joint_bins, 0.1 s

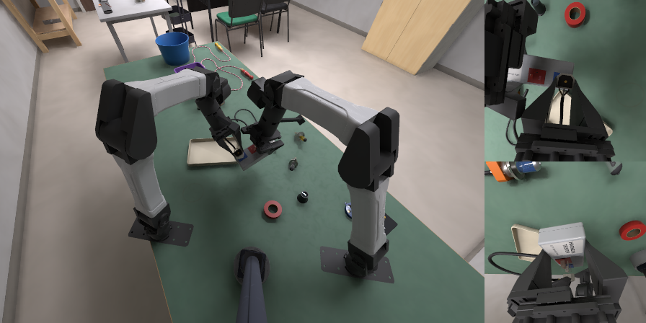R joints 45 31 66 77 77 -87, 370 3 918, -7 24 -97, -74 -67 -11, 60. L joints 19 13 94 74 60 54, 308 92 943, -18 -47 -87, -61 75 -28, 29. Camera -87 12 1436, 59 10 -81, 16 -99 0

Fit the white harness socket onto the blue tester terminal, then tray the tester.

128 128 128 128 128 128 169 127 127 131 125 124 126 66
